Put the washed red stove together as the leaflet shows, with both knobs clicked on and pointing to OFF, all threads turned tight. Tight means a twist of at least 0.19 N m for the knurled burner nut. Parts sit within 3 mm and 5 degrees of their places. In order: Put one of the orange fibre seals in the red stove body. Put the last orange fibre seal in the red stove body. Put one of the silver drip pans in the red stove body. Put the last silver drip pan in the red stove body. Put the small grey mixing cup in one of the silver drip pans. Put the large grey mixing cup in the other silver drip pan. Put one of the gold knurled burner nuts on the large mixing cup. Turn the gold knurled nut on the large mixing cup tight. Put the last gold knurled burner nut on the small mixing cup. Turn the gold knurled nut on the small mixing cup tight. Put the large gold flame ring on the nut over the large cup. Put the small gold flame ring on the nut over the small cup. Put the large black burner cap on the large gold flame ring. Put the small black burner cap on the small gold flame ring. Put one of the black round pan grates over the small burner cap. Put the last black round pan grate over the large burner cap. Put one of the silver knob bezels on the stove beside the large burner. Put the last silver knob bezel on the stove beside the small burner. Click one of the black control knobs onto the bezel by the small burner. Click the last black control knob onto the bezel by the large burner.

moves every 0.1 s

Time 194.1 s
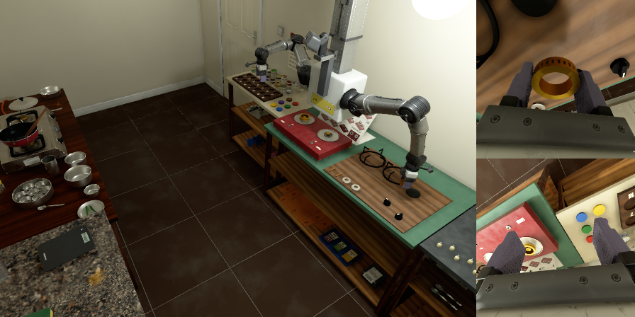C539 R537761805500600500476500597094e603714853 L730817588500600500477500403058e700694582

L494491519
L497497508
hold
hold
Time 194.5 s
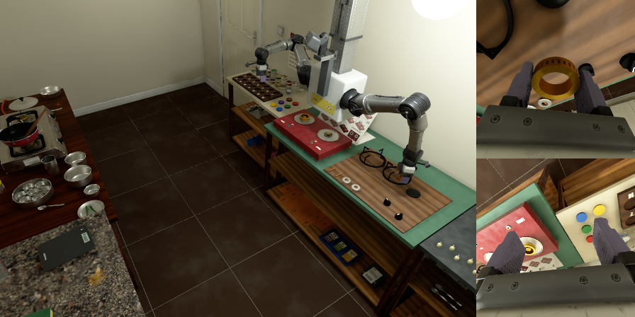C539 R537761805500600500476500597094e603714853 L728815593500600500478500402058e700692583

hold
B500498500
B500493500
B500486500
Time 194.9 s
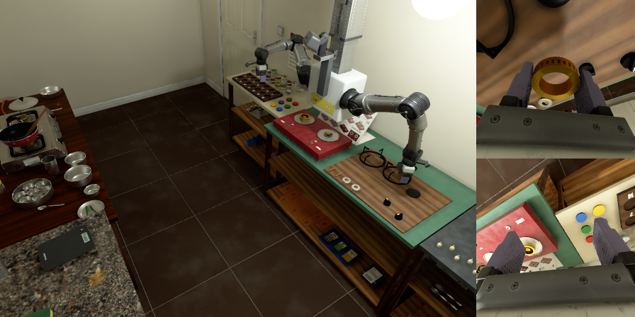C539 R536761806500600500476500597094e602714854 L728814594500600500478500402058e700692584

B501478500
B501470501
B500462501
B501455501
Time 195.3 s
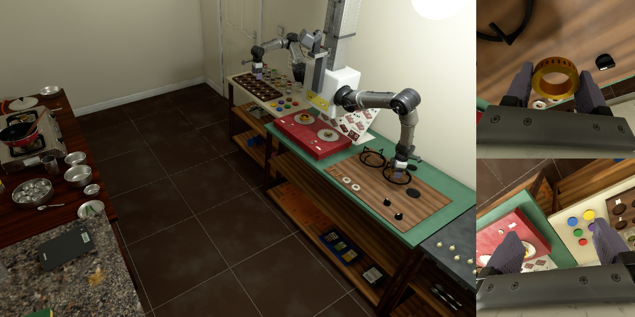C539 R529761817500600500476500597094e596714864 L721814606501600500478500402058e694692594

B501449501
B501444501
B501440501
B501436501
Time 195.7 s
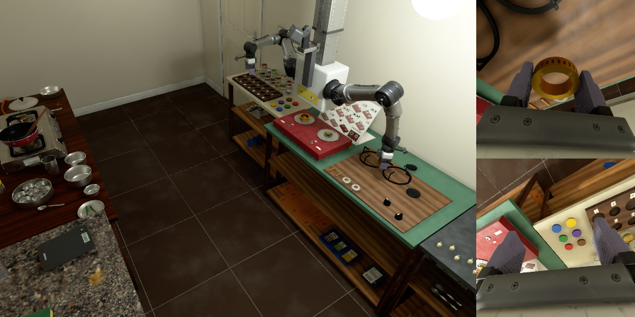C539 R518761834500600500476500597094e583714883 L710814624500600500478500402058e682692614

B501432501
B501429501
B501427502
B501426502
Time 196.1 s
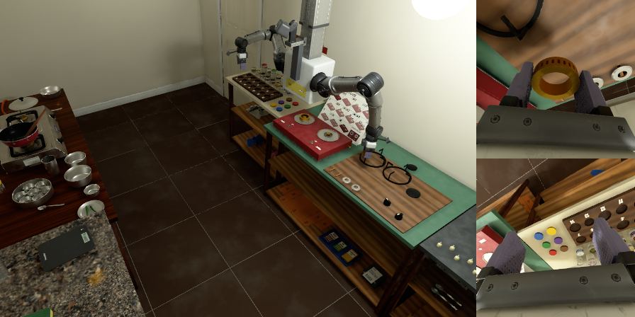C539 R500761862500600500475500597094e567714908 L693815653500600500479500402058e667692639

B500426501
B500426501
B501427501
B501430502
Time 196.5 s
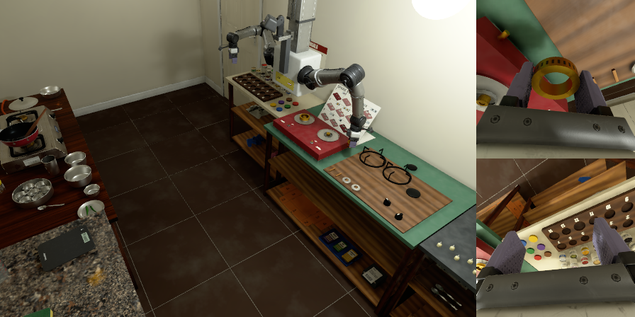C539 R483761889500600500475500597094e550714935 L677815680500600500479500402058e651692666

B500433501
B500437501
L501499500 B500442501
B500447501
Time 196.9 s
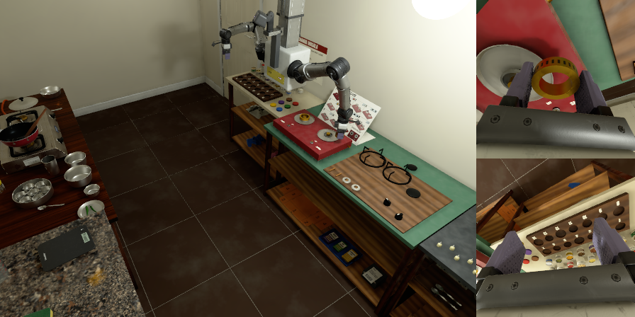C539 R469761910500600500474500597094e536714957 L664815702500600500479500402058e637692689

B500453501
B500459501
B500466501
B500473500
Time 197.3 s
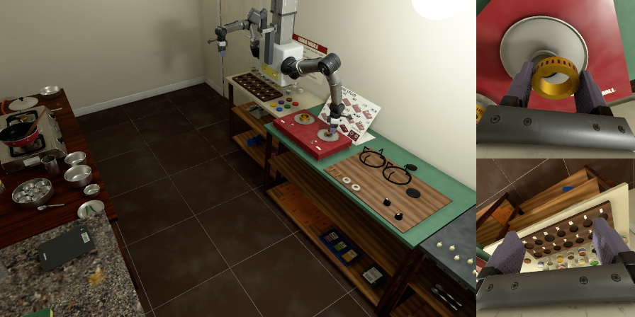C539 R460761924500600500474500597094e526714972 L655815716500600500480500402058e628692704

B500481500
B500489500
hold
hold
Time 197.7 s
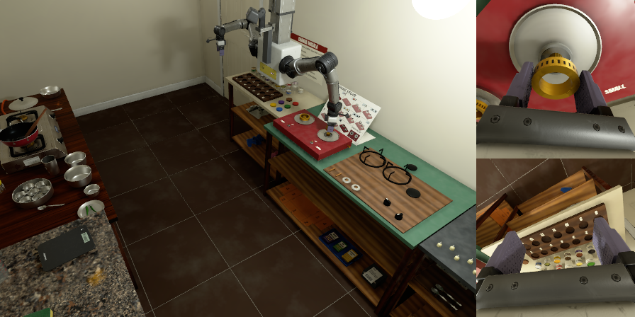C539 R458761927500600500474500597094e523714977 L653815720500600500480500402058e625692709

L499507499 B500500500
L497515500
L497521502
L499520500
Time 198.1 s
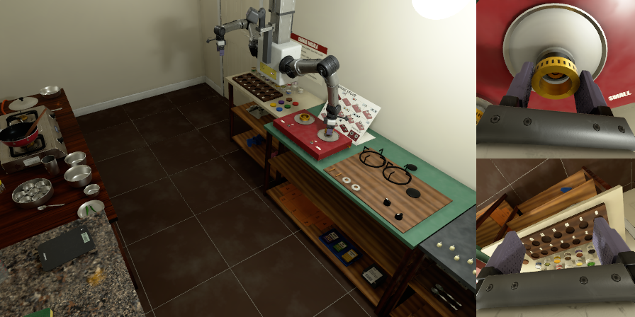C539 R458761927500600500474500597094e523714977 L652820720500600500480500402058e628696708

L500516499
L500510500
L499505500
hold
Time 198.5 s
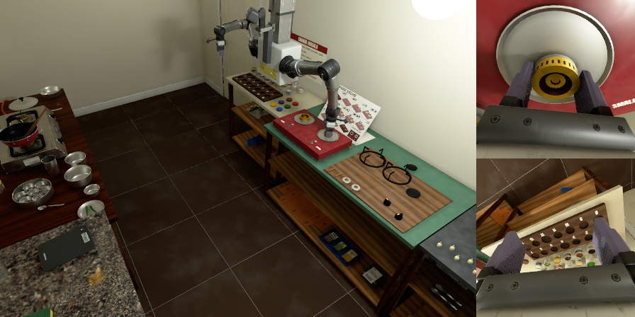C539 R458761927500600500474500597094e523714977 L652825720500600500480500402058e629701706

hold
hold
L500500500500500500537
hold
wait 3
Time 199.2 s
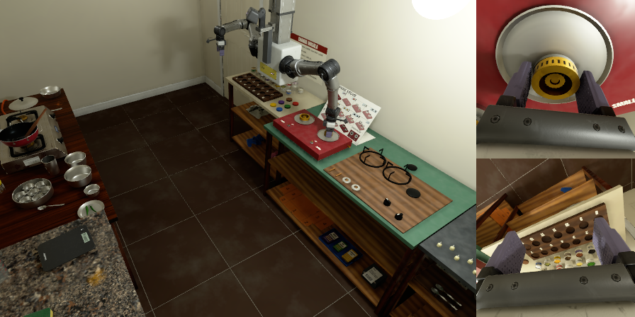C539 R458761927500600500474500597094e523714977 L652825720500600500480500402062e629701706

hold
hold
hold
hold
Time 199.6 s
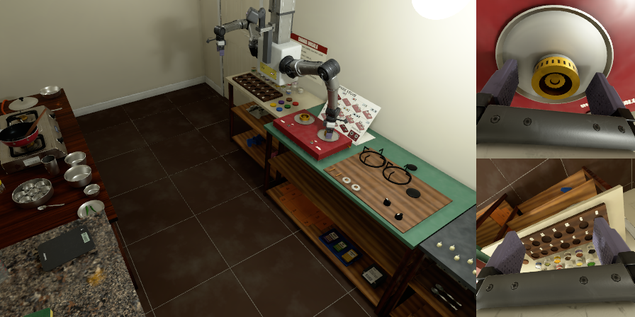C539 R458761927500600500474500597094e523714977 L652825720500600500480500402094e629701706

hold
L500498500
L500491500
L501483496
L505481481500502500500
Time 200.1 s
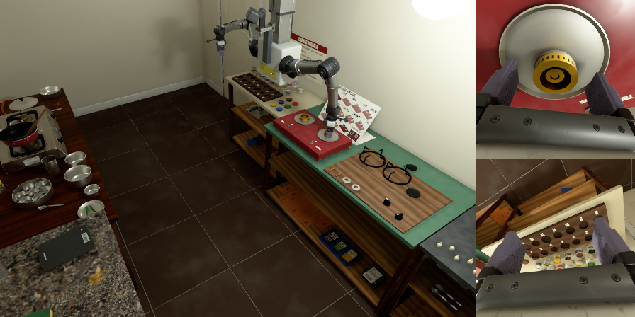C539 R458761927500600500474500597094e523714977 L652821719500600500480500402094e629698707

L510483464500503500500e486488500
L514490447500506500500e475504488
L515498439500508500500e472518481
L515504437500508500500e480526482
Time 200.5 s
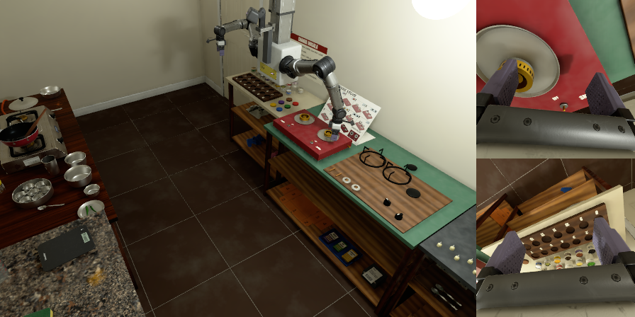C539 R458761927500600500474500597094e523714977 L657817703500600500473500404094e620698704

L515508442500508500500
L511513457500506500500
L506516473
L502512488499501500500
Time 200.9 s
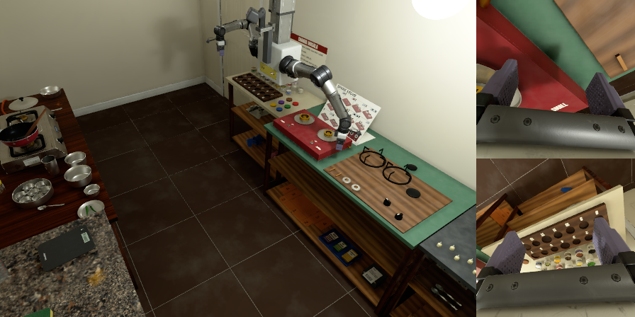C539 R458761927500600500474500597094e523714977 L662822681500600501464501407094e618709699

hold
hold
hold
B500502500
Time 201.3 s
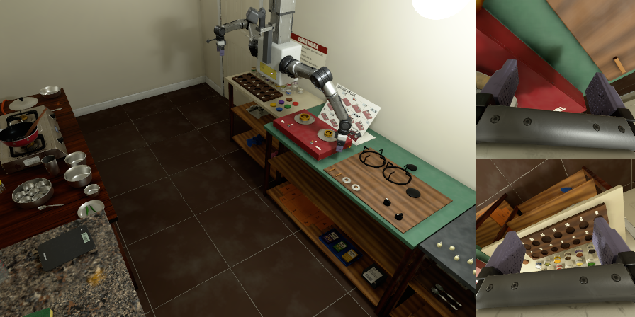C539 R458761927500600500474500597094e523714977 L662823680500600500463500407094e619710699

B500508501
B500516503
B500525505
B500534507
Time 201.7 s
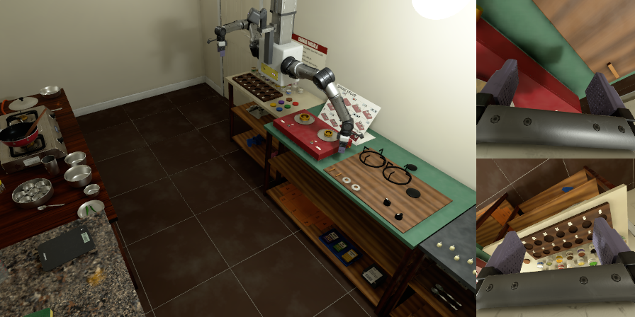C539 R461761922500600500474500596094e525714972 L667823676500600500464500407094e623710695

B501542508
B501549509
L501499498 B501555510
B501561511
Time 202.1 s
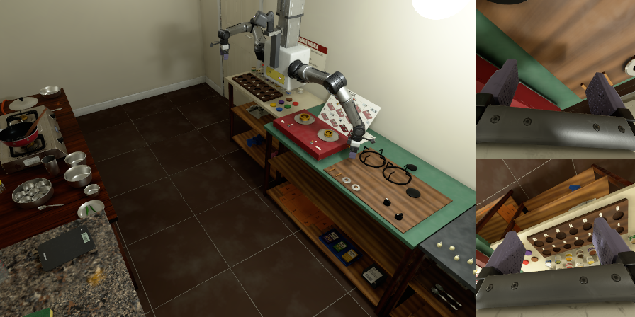C539 R467761905500600500471500596094e532714954 L679823663500600500466500406094e637710679

B502565512
B503569513
B504571514
B505572514
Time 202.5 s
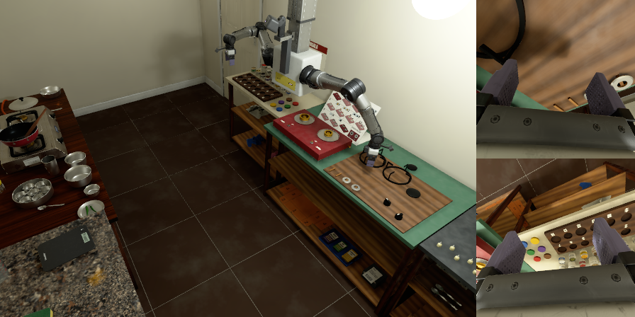C539 R481761873500600500467500595094e542714927 L702823641500600500470500405094e657710657

B505573514
B506572513
B507570513
B507567512
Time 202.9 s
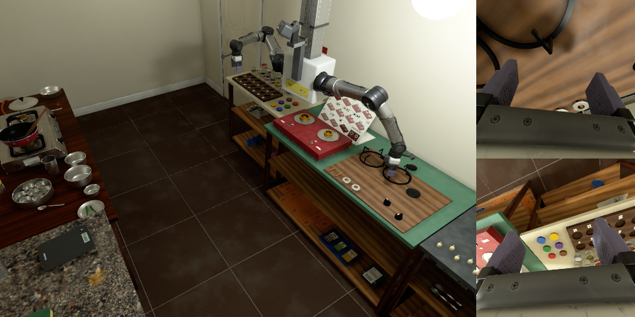C539 R494761842500600500464500593094e553714899 L724823619501600500474500403094e679710633

B506563512
B507558511
B507551510
B506545509
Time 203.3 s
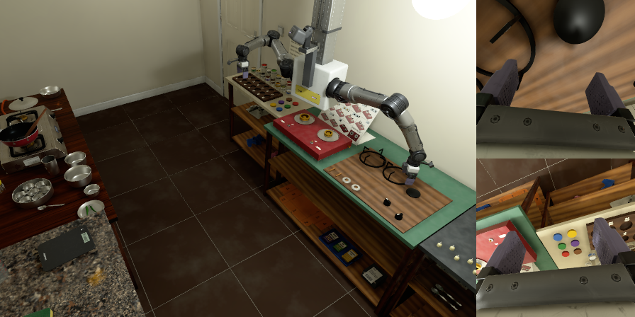C539 R505761817500600500461500592094e562714876 L742823601500600500477500403094e696710614

B505538507
B505530506
B504521504
B502513502
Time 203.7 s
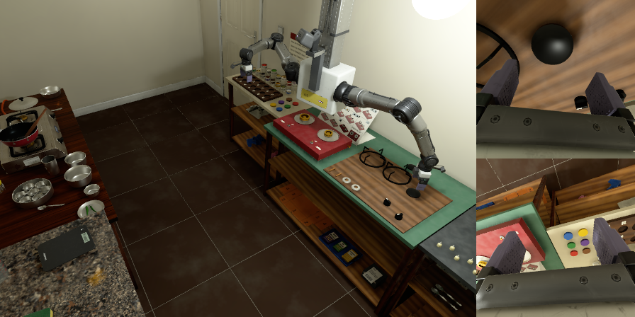C539 R511761804500600500459500591094e567714863 L752822592501600500479500402094e706710604

hold
hold
hold
hold
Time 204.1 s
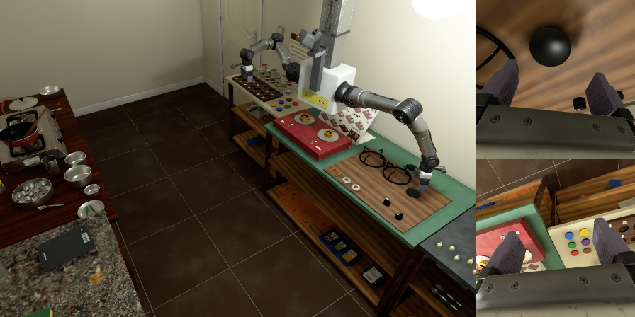C539 R511761803500600500459500591094e567714862 L753823591500600500479500402094e706710603

hold
hold
hold
L500510503
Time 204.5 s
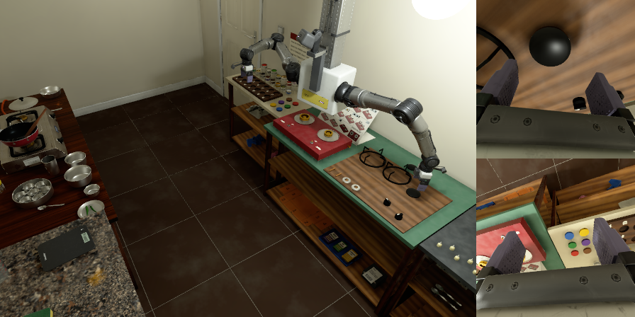C539 R511761803500600500459500591094e567714862 L753823591500600500479500402094e706710603

L501520505
L501529506
L500533505
L500533504
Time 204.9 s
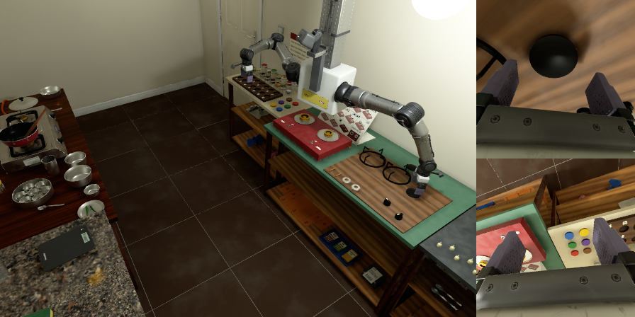C539 R511761803500600500459500591094e567714862 L753834593500600500479500402094e712717604

L500530502
L500522500
L500513500
L500506499
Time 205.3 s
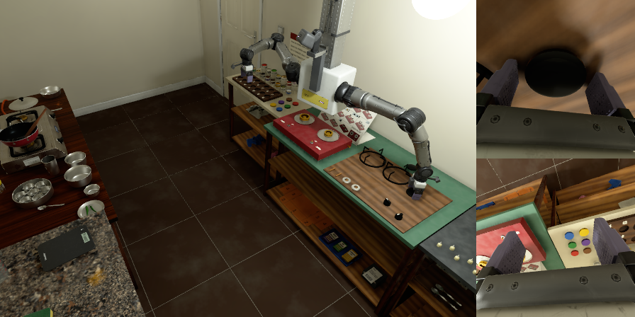C539 R511761803500600500459500591094e567714862 L753843594500600500479500402094e716725606

L500502500
hold
hold
L500500500500500501478
hold
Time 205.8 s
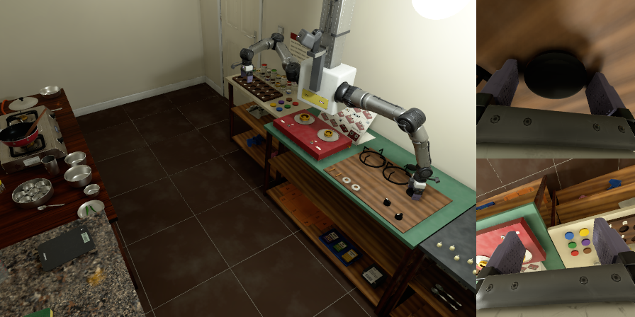C539 R511761803500600500459500591094e567714862 L753844594500600500479500402094e717725606

L500500500500500500500
hold
hold
hold
